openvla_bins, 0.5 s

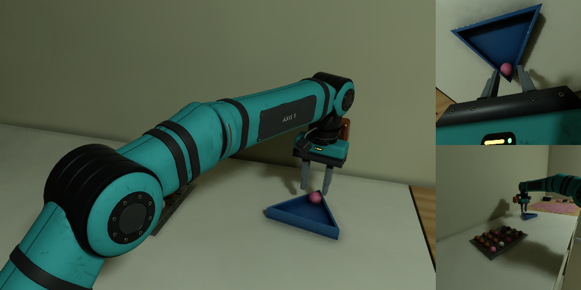R 224 96 1005, -5 91 42, -89 -23 40, 39. Camera 558, 5 -91 -42

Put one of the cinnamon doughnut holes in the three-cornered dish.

45 119 127 128 128 128 90
